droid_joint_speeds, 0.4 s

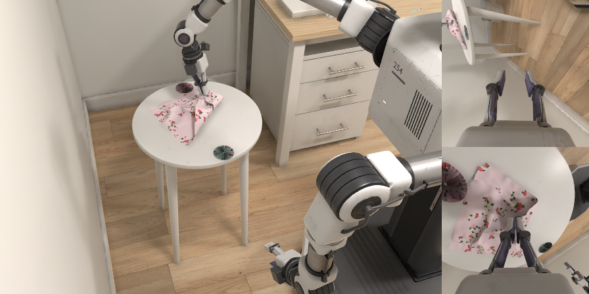R joints 118 45 74 -24 -55 -74, 488 -560 690, -20 16 -97, -77 59 26, 2. L joints 102 2 104 95 -51 -88, 484 91 621, 7 -78 -62, -14 61 -78, 40. Torso joints 512. Camera 813 688 1662, -21 -69 -70, -96 29 0

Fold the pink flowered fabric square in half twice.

[0.11, 0.01, 0.25, -0.14, 0.13, 0.18, 0.96, 0.00, 0.00, 0.00, 0.00, 0.00, 0.00, 0.59, 0.000]
